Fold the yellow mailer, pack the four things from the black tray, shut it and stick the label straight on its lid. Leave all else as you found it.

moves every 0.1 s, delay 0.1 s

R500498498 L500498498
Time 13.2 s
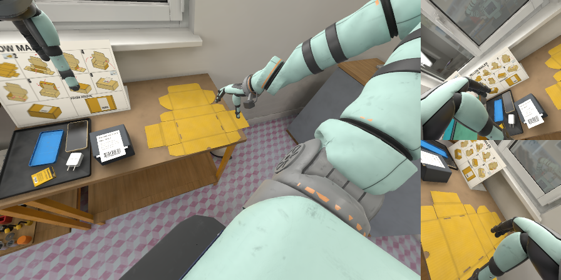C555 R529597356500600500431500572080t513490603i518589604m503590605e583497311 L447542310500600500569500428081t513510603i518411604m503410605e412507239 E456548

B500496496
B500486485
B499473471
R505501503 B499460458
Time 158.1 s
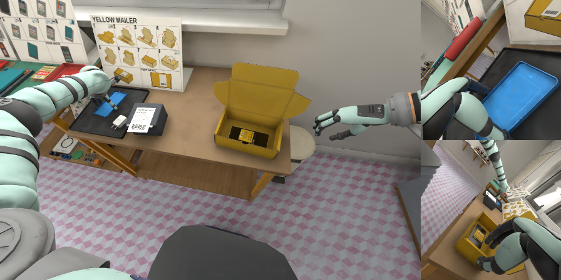C559 R569589306485599507410483539024t512521604i518557605m503558605e631552232 L374629378500600500593500463081t513511603i518413605m503410605e396557299 E514545

hold
hold
L500498499t500495501i500504500m500505500
Li500504500
Lt500494501i500503500m500505500
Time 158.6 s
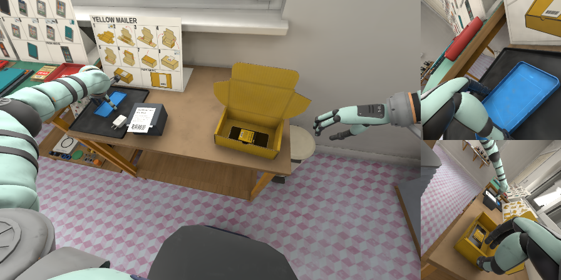C559 R569589306485599507410483539024t512521604i518557605m503558605e631552232 L374629378500600500593500463081t513508604i518416606m503412605e396557299 E514545

Li500498499m500505500
Lt500498500i500495498m500505500
Lm500505500
Lm500505500
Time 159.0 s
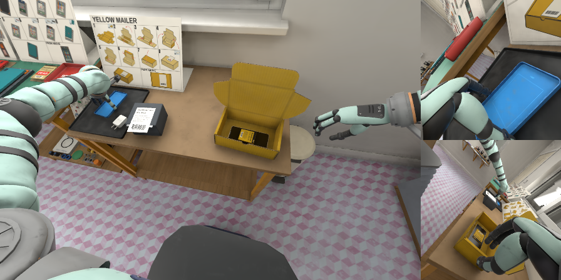C559 R569589306485599507410483539024t512521604i518557605m503558605e631552232 L374629378500600500593500463076t513506604i518417606m504418605e396557299 E514545

Lt500494501i500498499m500501500
Lt500486502i500503501m500503500
Lt500478502i500508502m500505500
L500495498t500477502i500509502m500508500
L500490498t500479501i500510502m500509500
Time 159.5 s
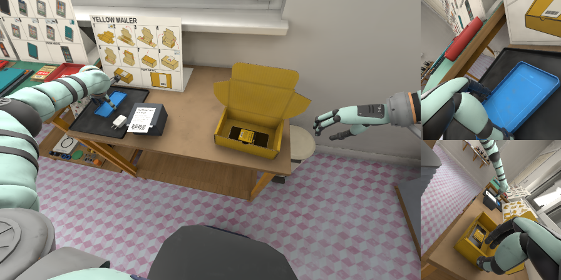C559 R569589306485599507410483539024t512521604i518557605m503558605e631552232 L374628378500600500593500463073t513503605i518417606m504418605e396557299 E514545

L501485499
L501482499
L500476499
L500468499
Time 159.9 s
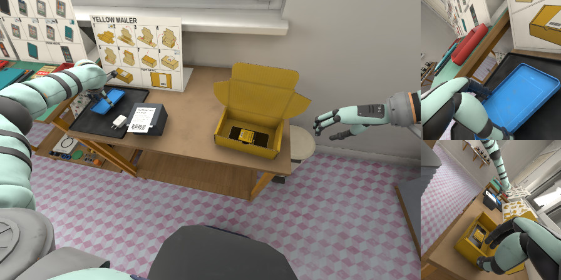C559 R569589306485599507410483539024t512521604i518557605m503558605e631552232 L374622378500600500593500463072t513503605i518418606m503418605e394554298 E514545

L500471498
L501485498
hold
hold
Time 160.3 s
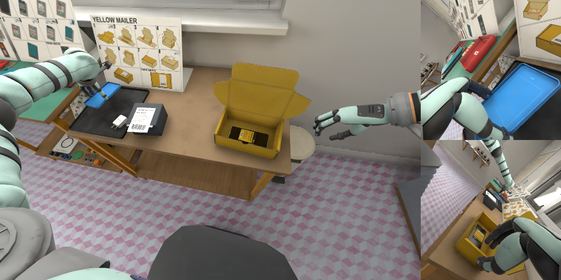C559 R569589306485599507410483539024t512521604i518557605m503558605e631552232 L374613378500600500593500463072t513503605i518418606m503418605e392549296 E514545

hold
hold
L508476496500506500500
L517457494500512500500
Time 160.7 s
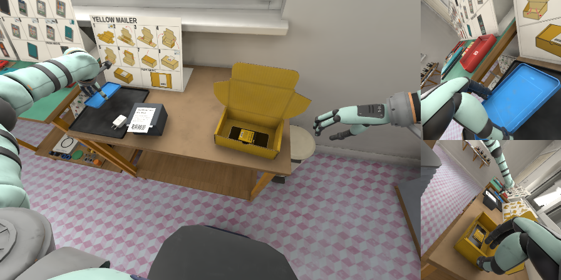C559 R569589306485599507410483539024t512521604i518557605m503558605e631552232 L375613378500600500592500462072t513503605i518418606m503418605e392549296 E514545

L528459489500515500500
L538471486500517499500e490480488
L546483484500517499500e493484490
L549493483499516500500
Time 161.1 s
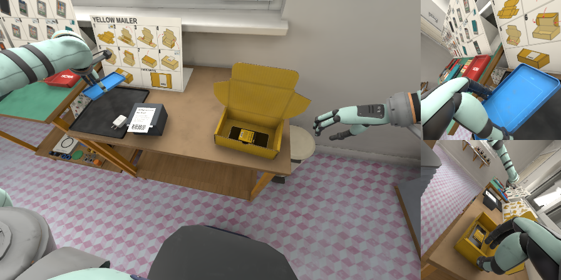C559 R569589306485599507410483539024t512521604i518557605m503558605e631553232 L389598374500600501581501441072t513503605i518418606m503418605e386539290 E514545

L550497482499516500500
L550497482499517499500
L551497481499517499500
L551497481499516499500
